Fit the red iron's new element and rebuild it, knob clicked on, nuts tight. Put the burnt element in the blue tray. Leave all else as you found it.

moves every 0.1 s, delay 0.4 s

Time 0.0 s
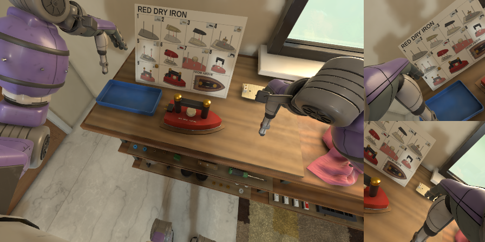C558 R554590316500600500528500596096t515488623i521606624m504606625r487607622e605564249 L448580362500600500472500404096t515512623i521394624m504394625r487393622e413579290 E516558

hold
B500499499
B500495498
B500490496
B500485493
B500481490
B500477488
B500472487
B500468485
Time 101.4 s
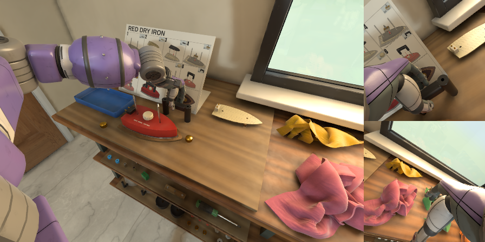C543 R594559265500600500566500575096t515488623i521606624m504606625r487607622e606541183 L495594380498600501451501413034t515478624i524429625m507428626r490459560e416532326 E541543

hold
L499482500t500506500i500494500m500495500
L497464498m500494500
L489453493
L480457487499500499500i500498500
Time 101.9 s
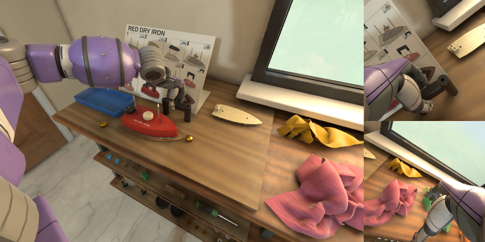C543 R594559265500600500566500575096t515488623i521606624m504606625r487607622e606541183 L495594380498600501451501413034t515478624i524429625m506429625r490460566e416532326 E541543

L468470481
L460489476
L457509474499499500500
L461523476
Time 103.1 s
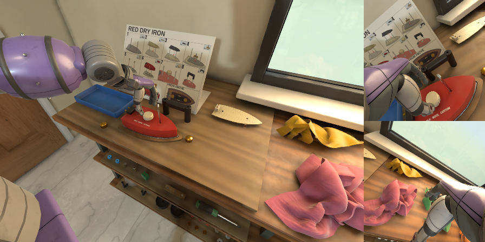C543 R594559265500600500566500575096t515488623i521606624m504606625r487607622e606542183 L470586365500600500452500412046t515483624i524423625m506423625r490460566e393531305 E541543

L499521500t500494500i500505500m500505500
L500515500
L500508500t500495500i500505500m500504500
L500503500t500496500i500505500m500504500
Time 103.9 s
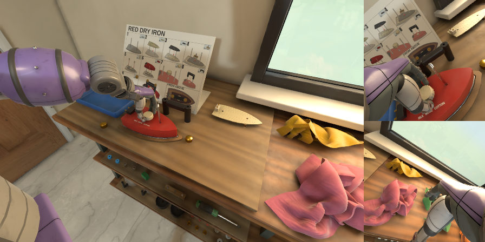C543 R594559265500600500566500575096t515488623i521606624m504606625r487607622e606542183 L469594365500600500452500412035t515478624i524428625m506427625r490460566e394531305 E541543

Lt502479494i499510497m500507497r500500497
Lt501481495i499509498
Lt501481495i499510498m500509497r500500497
Li499511498m500510497r500500497
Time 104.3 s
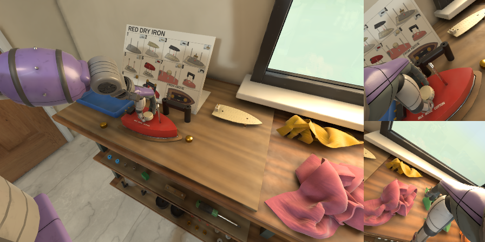C543 R594559265500600500566500575096t515488623i521606624m504606625r487607622e606542183 L469594365500600500452500412032t515477625i524430625m506430625r490460566e394531305 E541543

Lt502481495
Lr500500497
L500499500t502480494i498511497r500499497
L500496500501499501500t502479494m499510497
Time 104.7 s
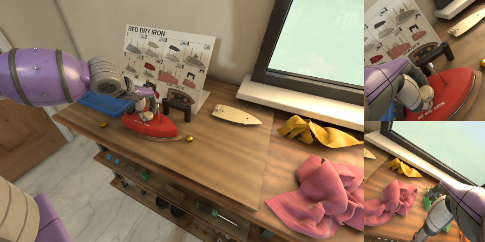C543 R594559265500600500566500575096t515488623i521606624m504606625r487607622e606542183 L469595365500600500452500412028t515474624i524431625m506430625r490460562e394531305 E541543

L500491500501499502500r500499498
L500482500501500502500t503478493m499511496r500499498
L501473500i499512497
L500467500t503476493r500499499
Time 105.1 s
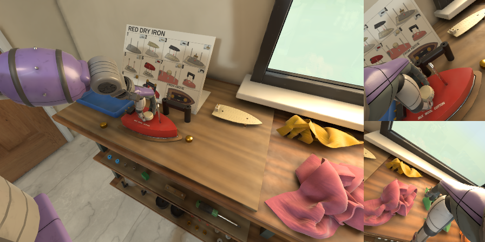C543 R594559265500600500566500575096t515488623i521606624m504606625r487607622e606542183 L469594365500600500452500412028t515474624i524432625m507430625r490459558e394531305 E541543

L500465500t503475492i498513496m500512496r500499499
L500466500
L500467500
L500467500e501501503
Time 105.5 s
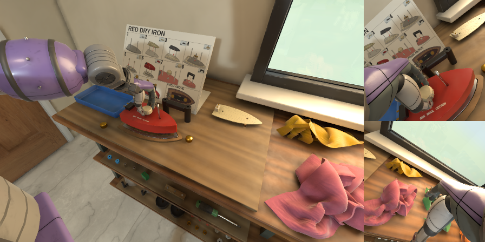C543 R594559265500600500566500575096t515488623i521606624m504606625r487607622e606542183 L469586365498600501453500412028t515474624i524432625m506431625r490458556e394531305 E541543

L500466500e504502505
L501464500
L504461500
L519467498
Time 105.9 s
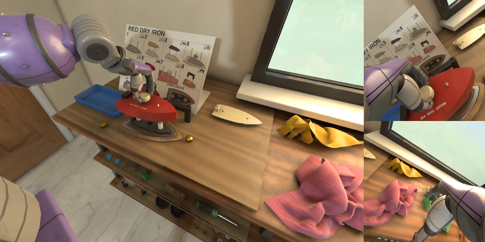C543 R594559265500600500566500575096t515488623i521606624m504606625r487607622e606542183 L469572365498600501453500412028t515474624i523432625m506431625r490457556e393530305 E541543

L535475496
L549488494
L555499493
L558508492e540492532
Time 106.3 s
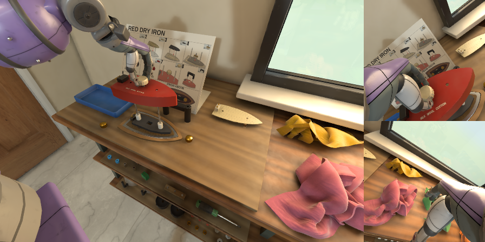C543 R594559265500600500566500575096t515488623i521606624m504606625r487607622e606541183 L470557365498600501453500412028t515474624i523432625m506431625r490457556e395530307 E541543

L558513492500501500500e542492529
L557517492e545493526
L556520492
L555522493
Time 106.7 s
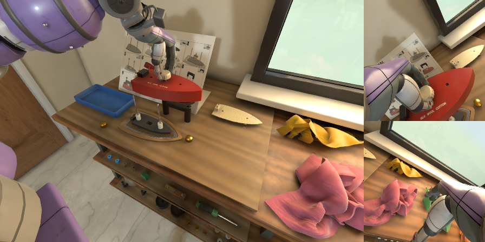C543 R594559265500600500566500575096t515488623i521606624m504606625r487607622e606541183 L490554362498600501453500412028t515474624i523432625m506431625r490457556e407526320 E541543

L553525493
L547530494
L540536495t502475492e536509509
Re500503500 L523542497
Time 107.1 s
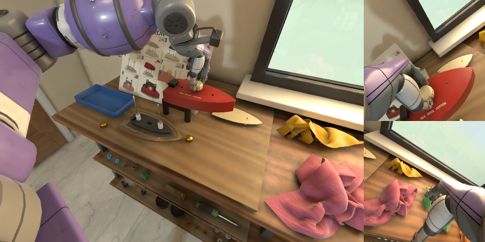C543 R594559265500600500566500575096t515488623i521606624m504606625r487607622e606542183 L514561358497600501452499412028t515474624i523432625m506431625r490457556e425524331 E541543

L510548499
L500545500
L499533501e500511500
L499519500
